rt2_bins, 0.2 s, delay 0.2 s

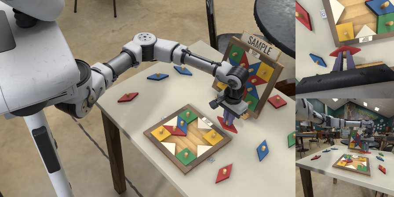R 771 -129 890, 1 0 -100, -26 96 0, 11. Base. Camera 133 -809 1921, 28 64 -71, 91 -42 -2

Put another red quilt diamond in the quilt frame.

0 99 131 126 128 127 155 254 128 128 128
